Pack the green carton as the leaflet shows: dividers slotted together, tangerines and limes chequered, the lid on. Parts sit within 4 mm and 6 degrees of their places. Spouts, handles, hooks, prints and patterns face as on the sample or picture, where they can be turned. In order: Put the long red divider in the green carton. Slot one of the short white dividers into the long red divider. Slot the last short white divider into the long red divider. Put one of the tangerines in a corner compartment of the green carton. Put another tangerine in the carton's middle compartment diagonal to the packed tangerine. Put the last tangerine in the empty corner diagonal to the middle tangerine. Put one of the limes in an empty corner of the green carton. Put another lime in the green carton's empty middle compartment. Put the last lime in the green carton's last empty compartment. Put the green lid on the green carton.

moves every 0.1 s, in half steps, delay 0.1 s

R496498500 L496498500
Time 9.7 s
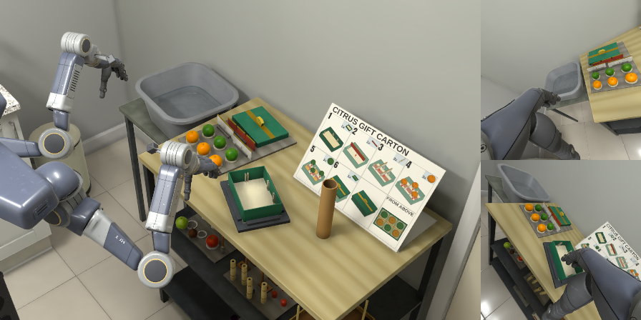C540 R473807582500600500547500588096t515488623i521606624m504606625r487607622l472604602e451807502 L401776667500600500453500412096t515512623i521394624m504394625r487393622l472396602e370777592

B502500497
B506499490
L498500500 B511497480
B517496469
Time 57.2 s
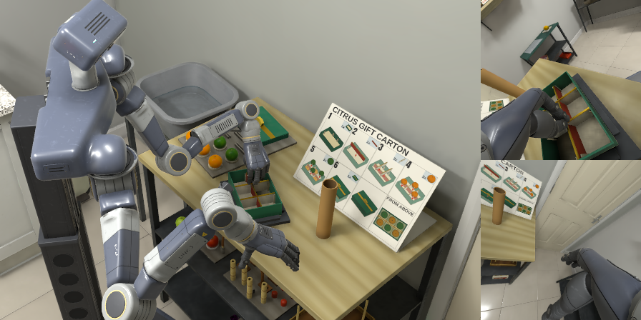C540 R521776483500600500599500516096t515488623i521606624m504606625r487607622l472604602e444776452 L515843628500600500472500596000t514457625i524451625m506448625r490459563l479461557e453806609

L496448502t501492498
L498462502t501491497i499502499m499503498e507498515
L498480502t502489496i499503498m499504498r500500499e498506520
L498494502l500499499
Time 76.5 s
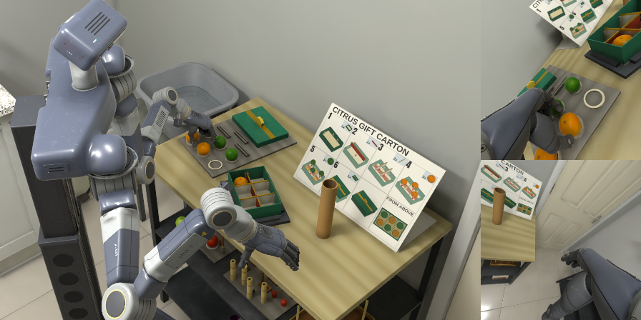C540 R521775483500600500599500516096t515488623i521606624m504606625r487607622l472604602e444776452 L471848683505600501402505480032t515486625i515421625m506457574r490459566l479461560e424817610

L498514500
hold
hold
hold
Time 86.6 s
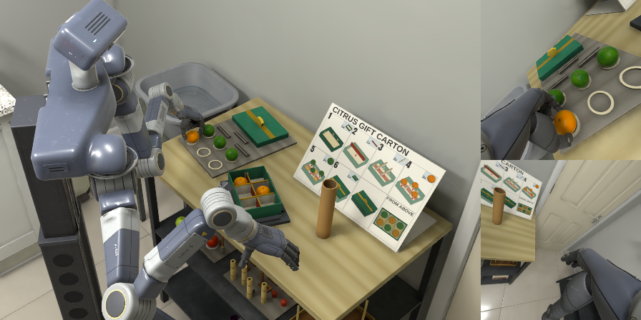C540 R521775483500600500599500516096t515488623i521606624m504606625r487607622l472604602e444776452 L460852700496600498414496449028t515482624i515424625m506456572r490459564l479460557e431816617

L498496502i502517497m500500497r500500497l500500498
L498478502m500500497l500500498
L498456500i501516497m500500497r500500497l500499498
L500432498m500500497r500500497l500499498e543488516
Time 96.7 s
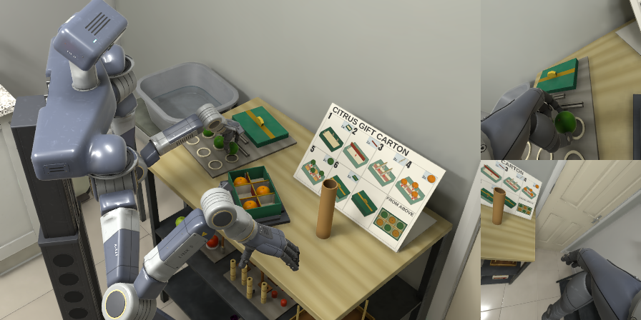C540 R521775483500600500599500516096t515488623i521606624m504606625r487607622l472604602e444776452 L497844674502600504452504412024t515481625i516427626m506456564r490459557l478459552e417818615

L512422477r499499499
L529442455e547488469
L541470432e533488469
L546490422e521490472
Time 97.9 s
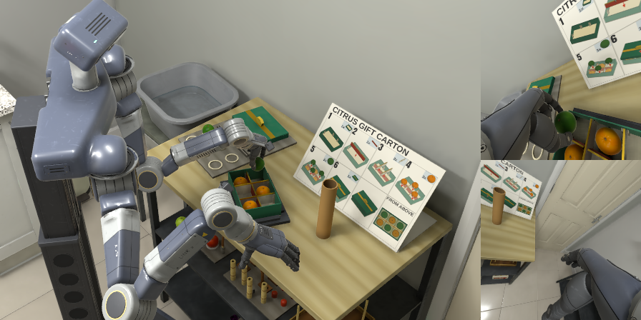C540 R521776482500600500599500516096t515488623i521606624m504606625r487607622l472604602e444776452 L519831638502600504452504412025t515481624i516427626m506455563r490458556l478459551e434812600

hold
L498500502
Lt500483497
L498502500
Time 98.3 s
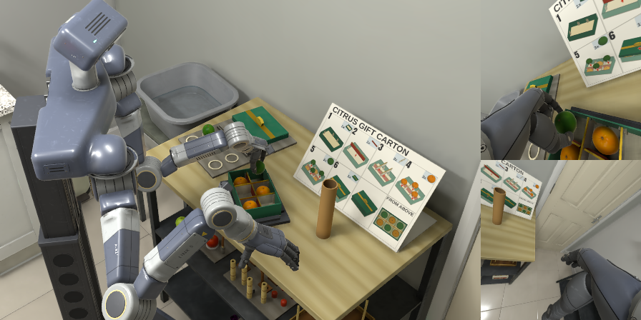C540 R521775483500600500599500516096t515488623i521606624m504606625r487607622l472604602e444776452 L520834637502600504452504412025t517481624i515427625m506455563r490457556l478459551e433812600

L496518502
L496536504500502498500
L496540504
L498536502500500500500
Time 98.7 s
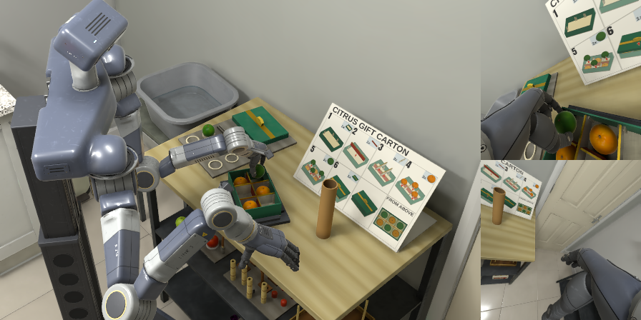C540 R521775482500600500599500516096t515488623i521606624m504606625r487607622l472604602e444776452 L520840637502600504451505413025t516481624i515427625m506455563r490457556l478459551e431814602

L498528502
L498520502
hold
hold
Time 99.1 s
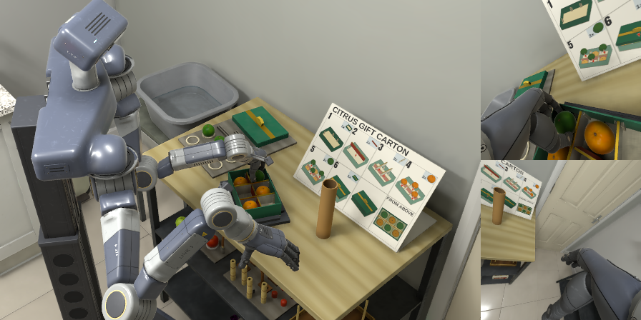C540 R521775483500600500599500516096t515488623i521606624m504606625r487607622l472604602e444776452 L520846637502600504451504413025t516481624i515427625m506455563r490457556l478459551e429814603

hold
L498500502t500492499i501508499
Lt500499500i500501500
Lt500501500i500498500
Lt500502500i500497500
hold
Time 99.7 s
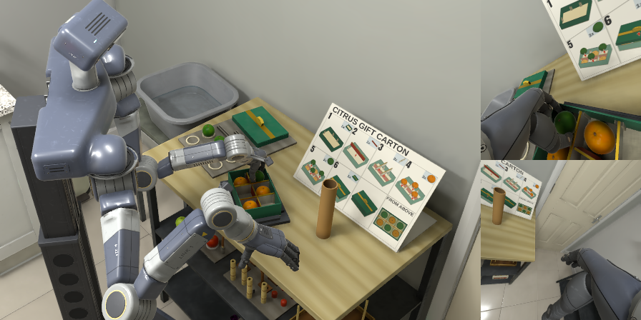C540 R521775483500600500599500516096t515488623i521606624m504606625r487607622l472604602e444776452 L520846637502600504451504413027t516482625i515425626m506455563r490457556l478459551e429814603

Li500499500
L498492502
L498480502t501502500
L495462506
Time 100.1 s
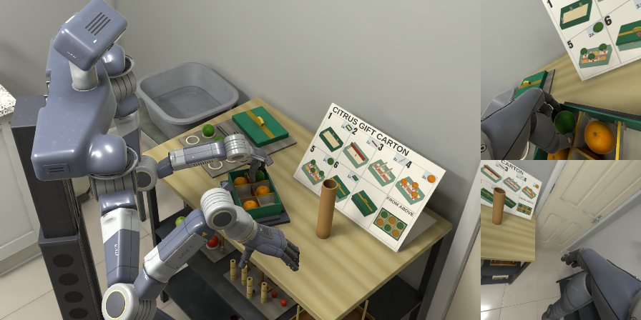C540 R521775483500600500599500516096t515488623i521606624m504606625r487607622l472604602e444776452 L520845637502600504451505413029t516483624i515424625m506455563r490457556l478459551e429814603

L489442513t500501500m500501503r500501502l500501502
L476444534498500502500t499499500m500501507r500503504l500501503
L461466562m500502507r500502506l501502506
L449488581498500502500m500500506r500500504l501500504
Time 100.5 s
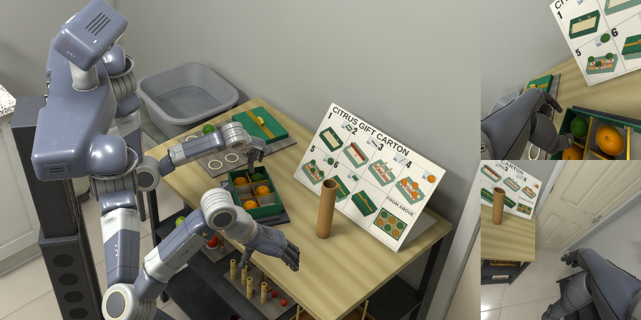C540 R521775482500600500599500516096t515488623i521606624m504606625r487607622l472604602e444776452 L517835641502600503451504413030t516484624i515424625m506456566r490458558l478459552e431814603

L447498585496500502500m500500505r500500503l501500502e482508520
L447502585m500499504r500500502l500500502e486506517
L447502585498500502500r500500502
L445502585498500502500r500500502
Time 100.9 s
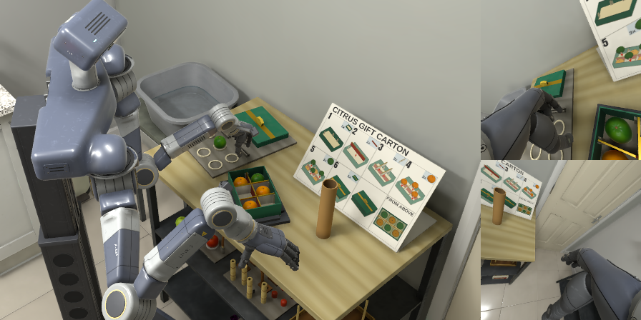C540 R521775483500600500599500516096t515488623i521606624m504606625r487607622l472604602e444776452 L507833659501600501451501413028t515483624i515424625m506457573r490459563l478460556e427816607

L447502585498500502500r500500502l500500502
L447502585498500502500
L447502587496500500500l501500501
L450510579498500500500r500501501
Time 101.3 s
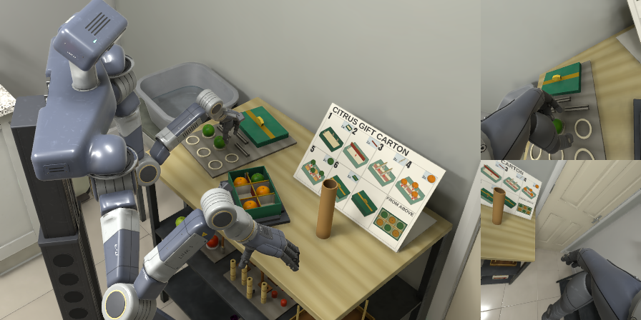C540 R521775482500600500599500516096t515488623i521606624m504606625r487607622l472604602e444776452 L495834678499600499451499413029t515483624i515424625m506456574r490459565l478460559e428816611

L457526566498500502500
L469540545
L486550523
L495542508
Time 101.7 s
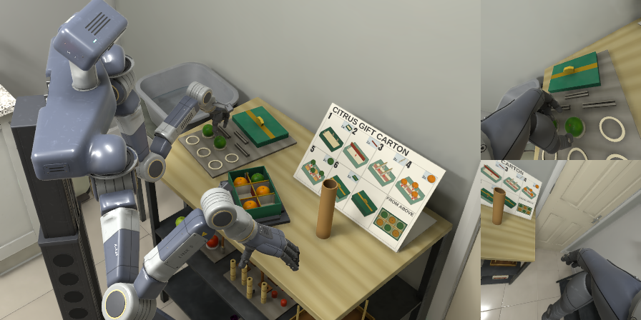C540 R521775483500600500599500516096t515488623i521606624m504606625r487607622l472604602e444776452 L487838691498600497451496413029t515483624i515424625m506456574r490460566l479460559e430816614

L498518500500500500500
hold
hold
hold
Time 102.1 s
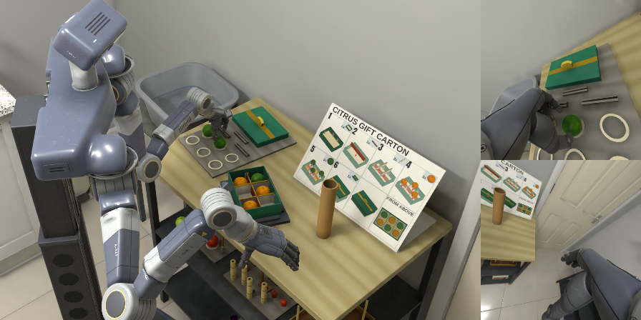C540 R521775483500600500599500516096t515488623i521606624m504606625r487607622l472604602e444776452 L486845693498600497451496413029t515483624i515424625m506456574r490460566l479460559e427817615

L498516500t500502500i500497500
L498532498
L498534500
L498526502
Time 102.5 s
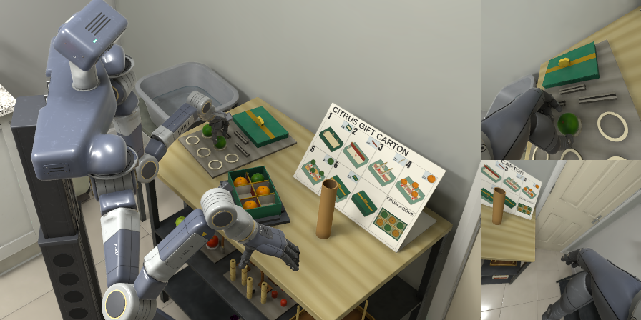C540 R521775483500600500599500516096t515488623i521606624m504606625r487607622l472604602e444776452 L486849692498600497451496413031t515485624i515421625m506456574r490460566l479460559e425817615

L498514500
hold
hold
hold
Lt500494500i500505500
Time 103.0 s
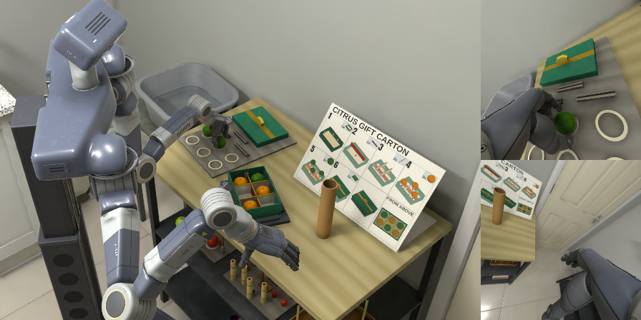C540 R521775483500600500599500516096t515488623i521606624m504606625r487607622l472604602e444776452 L486852692498600497451496413032t515485624i515421625m506456574r490460566l479460559e423818615

hold
Li500505500
Lt500498500
Lt500492499i501509499m500500498r500499498l500500499
Lt501486497i502515497m500500497r500500497l500500497
Lt501484497i502516497m500500497
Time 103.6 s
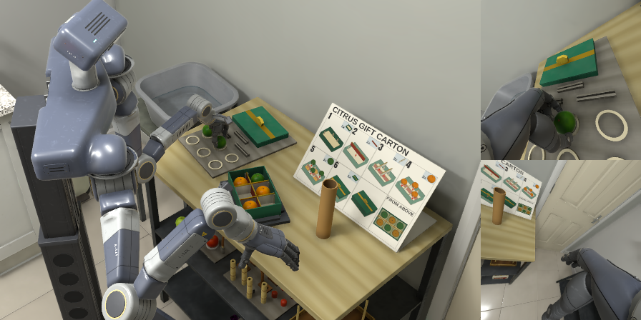C540 R521775483500600500599500516096t515488623i521606624m504606625r487607622l472604602e444776452 L486852692498600497451496413027t515482625i515424626m506456574r490460566l479460559e423818615

Lt501483497i502517497m500500497r500500497
L498488502m500500497r500500497l501499498
L498468502m500500497l501499498
L498442500m500500497r500500497l501499498e541492492
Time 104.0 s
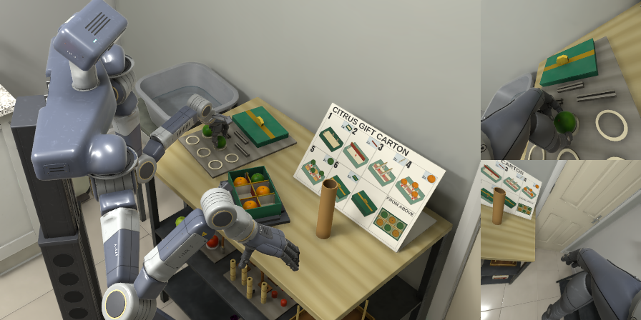C540 R521775483500600500599500516096t515488623i521606624m504606625r487607622l472604602e444776452 L486851692498600497451496413024t515480624i515426626m506456570r490460562l479460556e423818615

L498418498m500500497l500500498e557486492
L504412482
L512420459m500500497r500499497l500500498
L519444434
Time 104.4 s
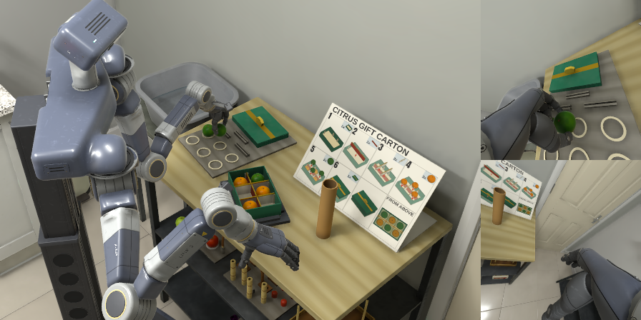C540 R521775483500600500599500516096t515488623i521606624m504606625r487607622l472604602e444776452 L486837692498600497451496413024t515480624i515426626m506456566r490460559l479459553e432815613

L525474412
L528494402m500499498r500499499l500499499
L530502403
L530502403
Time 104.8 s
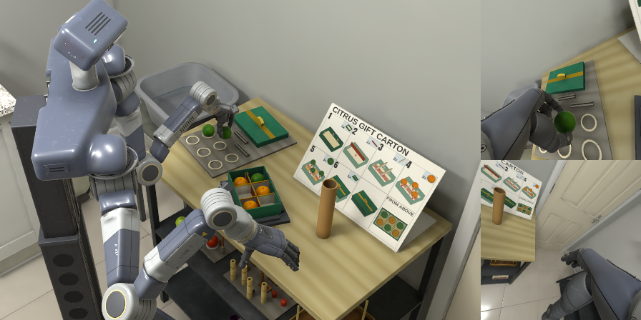C540 R521775483500600500599500516096t515488623i521606624m504606625r487607622l472604602e444776452 L492827672498600497451497413025t515480624i515426626m507456564r490459557l478459552e427816611

L530502403r499499499
L530502403
L530502401e507494475
L530500401
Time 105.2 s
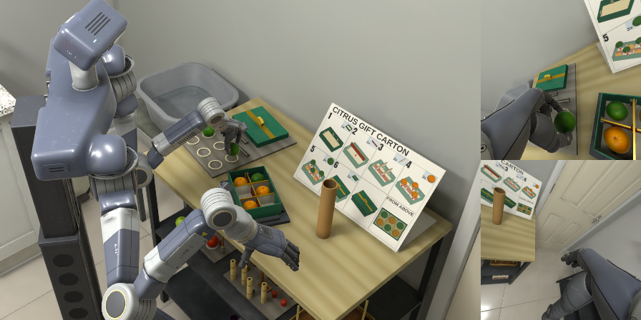C540 R521775483500600500599500516096t515488623i521606624m504606625r487607622l472604602e444776452 L499828650498600497451497413025t515480624i515426626m506455562r490458556l478458551e423817609

L530500403498500500500
L527502410
L524506418
L516516437
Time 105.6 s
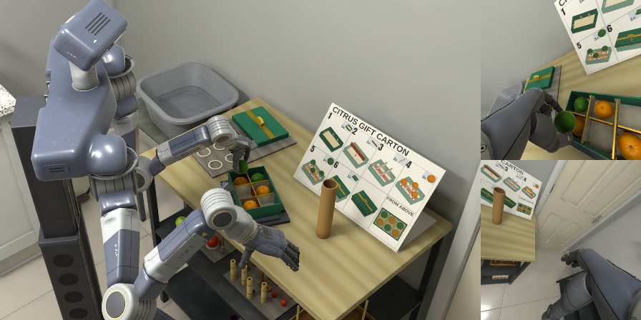C540 R521775482500600500599500516096t515488623i521606624m504606625r487607622l472604602e444776452 L506828628498600497451496413025t515480624i515426626m506455562r489458556l478458551e426815603

L510532465
L503532486498500500500
L498516498
hold
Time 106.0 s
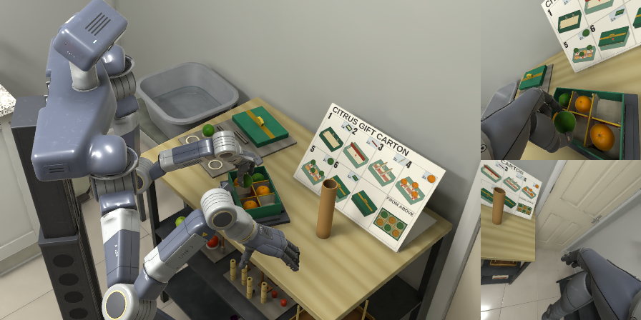C540 R521775482500600500599500516096t515488623i521606624m504606625r487607622l472604602e444776452 L509833618498600497451496413025t515480624i515426626m506455562r489458556l478458551e426814601

hold
hold
L496520502
L496540502
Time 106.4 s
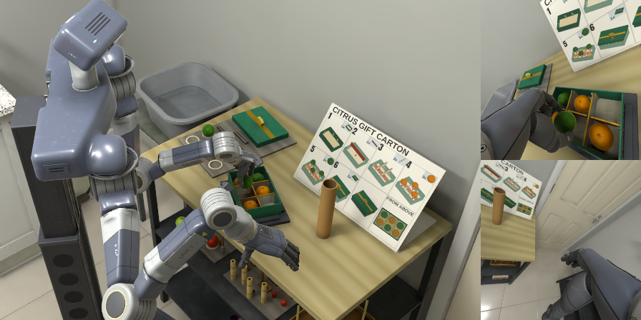C540 R521775482500600500599500516096t515488623i521606624m504606625r487607622l472604602e444776452 L509835618498600496451496413025t515480624i515426626m506455562r489458556l478458551e425815601

L496544504
L498538504
L498528502
L498518502
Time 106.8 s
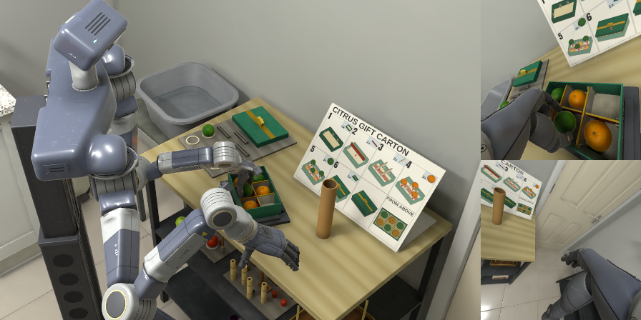C540 R521775483500600500599500516096t515488623i521606624m504606625r487607622l472604602e444776452 L509844618498600496451496413025t515480624i515426626m506455562r489458556l478458551e422816605

L498508502
L498502502
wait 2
Lt501487498i501512498r500499500
Lt500496499i500504499r500499500
Lt500501500i500499500r500501500
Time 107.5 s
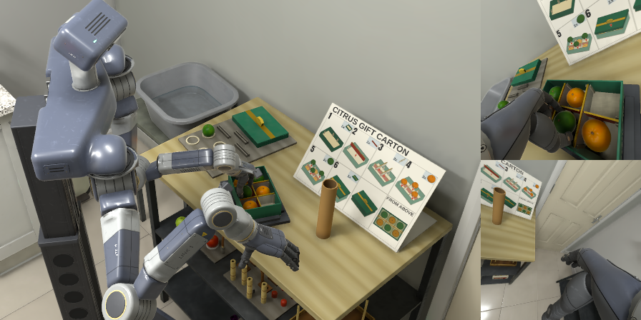C540 R521775483500600500599500516096t515488623i521606624m504606625r487607622l472604602e444776452 L509846618498600496451496413025t515480625i515426626m506455562r490457556l478458551e421816605

Lt500502500i500498500r500501500
Lt500502500i500498500
hold
L498496502t500501500
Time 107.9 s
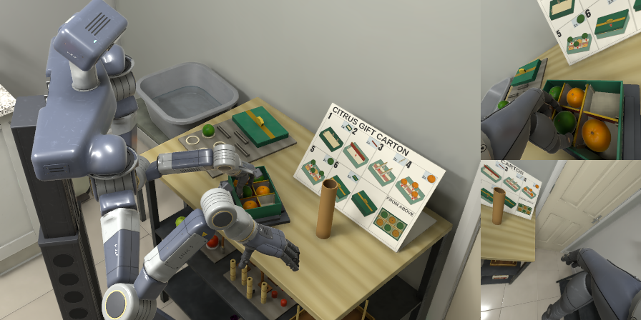C540 R521775483500600500599500516096t515488623i521606624m504606625r487607622l472604602e444776452 L509846618498600496451496413029t515483624i515423626m506455562r490458556l478458551e421816605

L498484502m500500501
L496468504m500501503r500501502l500501501
L492446515500504500500m500501505r500500503
L485434533502510500500i500501500m500501507r500501503l501502505
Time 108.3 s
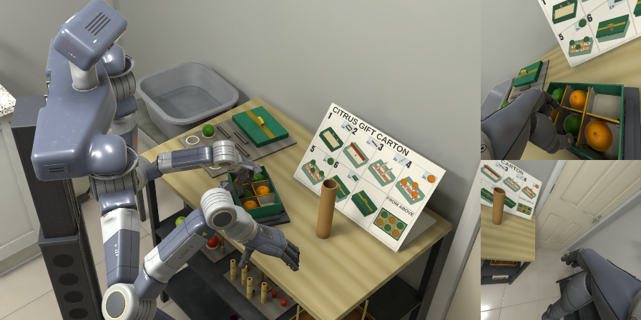C540 R521775483500600500599500516096t515488623i521606624m504606625r487607622l472604602e444776452 L509841619498600496451495413029t515484625i515423626m506456564r490459557l478459552e422816605

L473454564502516498500t500499500m500500506r500501506l500500504
L463484591502518498500m500500506l500501503
L459498602502520498500r500500504l500500502
L459500602502520498500m500500503r500500502
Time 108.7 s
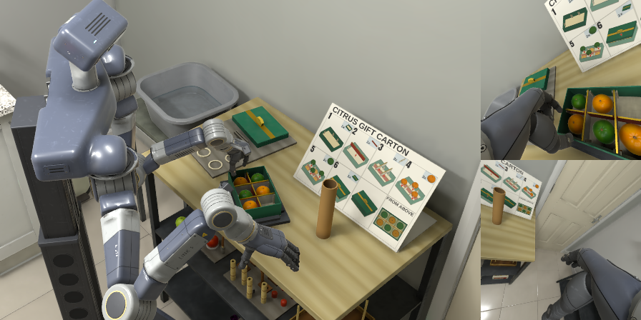C540 R521775482500600500599500516096t515488623i521606624m504606625r487607622l472604602e444776452 L503833634498600498441497420028t515483625i515424626m506456572r490460563l478460556e419817610

L459500602502520498500r500500502l501500502
L460502600502520498500r500500502
L460502600502520498500l500500502
L459500602502520498500l500500501
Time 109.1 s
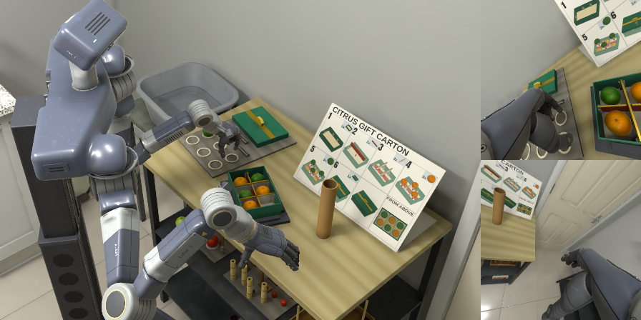C540 R521775483500600500599500516096t515488623i521606624m504606625r487607622l472604602e444776452 L494833657499600499429499430028t515483625i515424626m506456574r490460566l479460558e410819619

L459502602502520498500
L460502600502520498500l501501501e553498473
L460502600502520498500
L460504600502522498500
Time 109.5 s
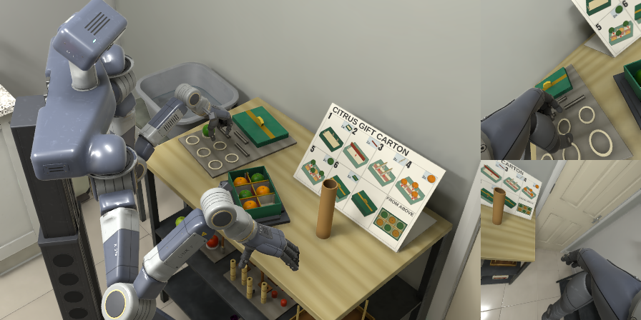C540 R521775483500600500599500516096t515488623i521606624m504606625r487607622l472604602e444776452 L486834680501600500419501441028t515483625i515424626m506456574r490460566l479461559e415818616

L459502602502522498500
L460502600502520498500
L460514594504520498500
L464528581504518498500
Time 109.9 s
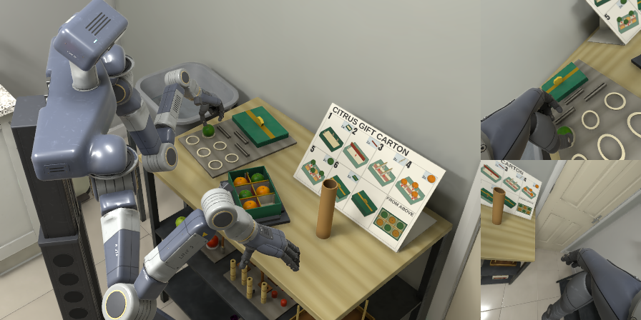C540 R521776483500600500599500516096t515488623i521606624m504606625r487607622l472604602e444776452 L478835701503600501411503455028t515483625i515424626m506456574r490460566l479461560e440813621

L477544548502514498500
L490552517502510498500
L496534502502506500500
hold
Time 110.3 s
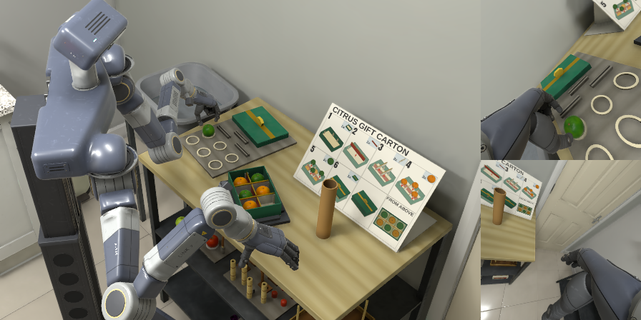C540 R521775483500600500599500516096t515488623i521606624m504606625r487607622l472604602e444776452 L474844710504600501407504465028t515483625i515424626m506456574r490460566l479461560e444811630

hold
L498500500
hold
hold
L496506500t500503500i500497500e504498496
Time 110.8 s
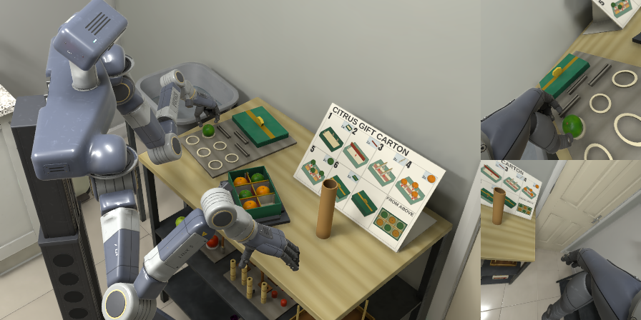C540 R521775483500600500599500516096t515488623i521606624m504606625r487607622l472604602e444776452 L474845710504600502406504465028t515483625i515424626m506456574r490460566l479461560e443812630

L496514498
L498520498
L498524500
L498524500
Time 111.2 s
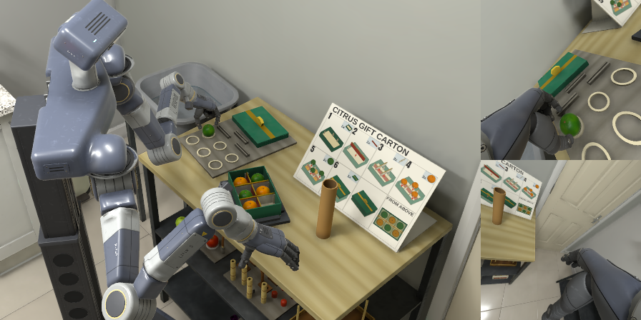C540 R521775483500600500599500516096t515488623i521606624m504606625r487607622l472604602e444776452 L474848710504600502406504465032t515485625i515421626m506456574r490460566l479461560e443812629

L496520500
L496512500
hold
hold
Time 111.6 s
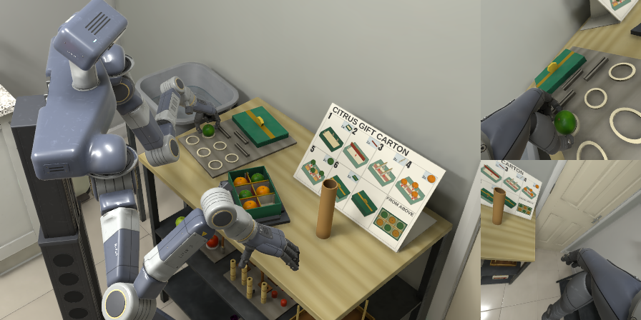C540 R521775483500600500599500516096t515488623i521606624m504606625r487607622l472604602e444776452 L474852710504600502406504465032t515486625i515421626m506456574r490460566l479461560e441812628

hold
Lt500494500i500505500
hold
Li500506500
Lt500498500i500503500
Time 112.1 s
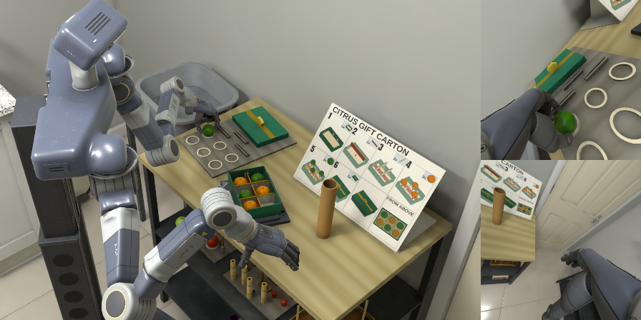C540 R521775483500600500599500516096t515488623i521606624m504606625r487607622l472604602e444776452 L474852710504600502406504465027t515482625i515424626m506456574r490460566l479461560e441812628

Lt500492499i501509499m500500498r500500498l500499499
Lt501486497i502515497m500500497r500500497l501500497
Lt501484497i502516497m500500497
Lt501482496i502517496m500500497r500500497l501500497
L498486502m500500497r500500497
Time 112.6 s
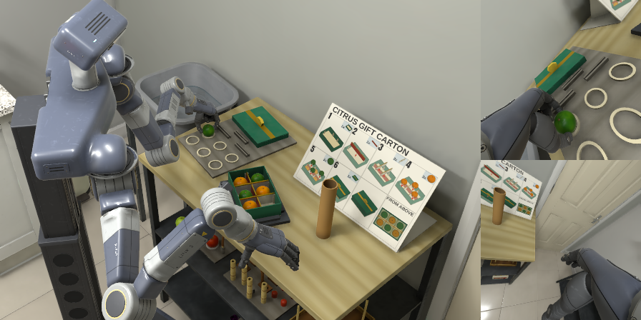C540 R521775483500600500599500516096t515488623i521606624m504606625r487607622l472604602e444776452 L474852710504600502406504465025t515481624i515426625m507456571r490460563l479461557e441812628

L498466502m500500497l500500498
L498440500m500500497r500500497l500500498
L500416498500502500500
L508410483498508500500m500500497r500499497l500499498e531484513
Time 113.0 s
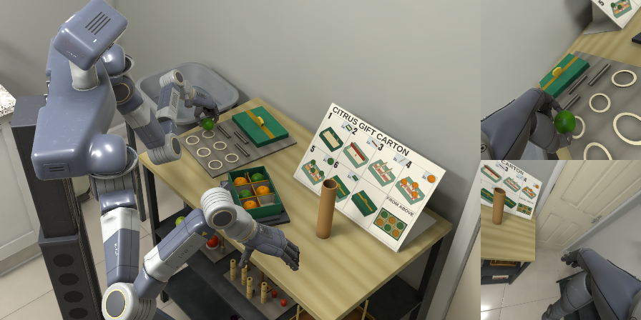C540 R521775483500600500599500516096t515488623i521606624m504606625r487607622l472604602e444776452 L474842710504600502406504465024t515480624i515426625m507456567r490460560l479461554e443812629

L521422456498514500500e524488498
L533446431500520500500m500500497r500499498l500499498
L543476416500522500500
L548496406498522500500
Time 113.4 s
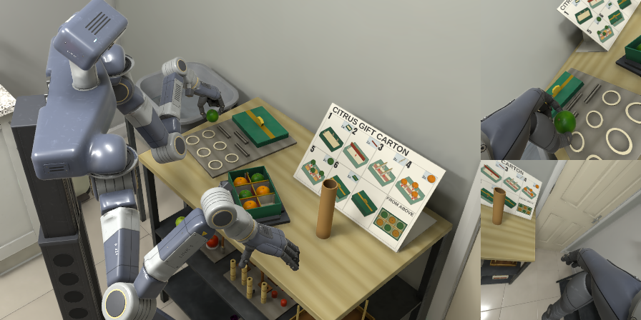C540 R521775483500600500599500516096t515488623i521606624m504606625r487607622l472604602e444776452 L479828701504600502403504474024t515480624i515426625m507456565r490459558l479460553e447810629

L548500404498522500500t502484497m500499499r500499499l500499499
L548500406500522500500e464514458
L548500408500522498500e465512464
L548500408498522498500t501483497r499499499
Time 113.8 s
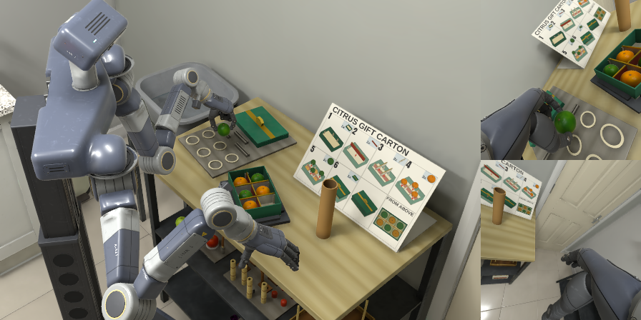C540 R521775483500600500599500516096t515488623i521606624m504606625r487607622l472604602e444776452 L490827680504600501400504491025t515481624i515426625m507455563r490459557l478459551e438814618

L548500406498522500500
L548502406498522500500
L548500408498522500500
L548500408500522500500
